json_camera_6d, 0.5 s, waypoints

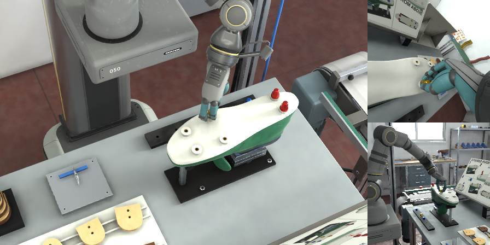R 60 -21 1278, -4 58 81, -44 72 -54, 7, tips 12 29 104, 19 46 105, 5 51 105. Base. Camera 1223, 5 -58 -81
{"arm": {"position": [0.060, -0.021, 1.278], "rotation": [0.897, 0.377, -0.231, -0.441, 0.719, -0.537], "gripper": 0.007, "thumb": [0.012, 0.029, 0.104], "index": [0.019, 0.046, 0.105], "middle": [0.005, 0.051, 0.105]}, "base": [0.000, 0.000, 0.000]}

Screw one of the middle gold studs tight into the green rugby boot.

{"arm": {"position": [0.059, -0.020, 1.278], "rotation": [0.093, 0.809, -0.581, -0.995, 0.049, -0.091], "gripper": 0.000, "thumb": [0.013, 0.042, 0.100], "index": [0.019, 0.043, 0.104], "middle": [0.005, 0.041, 0.101]}, "base": [0.000, 0.000, 0.000]}
